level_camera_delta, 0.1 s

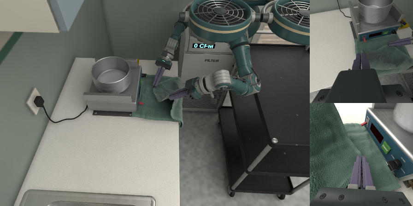R 0 859 801, -38 57 -73, -90 -4 44, 2. L 72 715 597, -71 67 22, 25 -5 97, 3. Camera 1796, 0 79 62, 100 0 0

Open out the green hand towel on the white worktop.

R506479505500500500498 L500500500500500500503
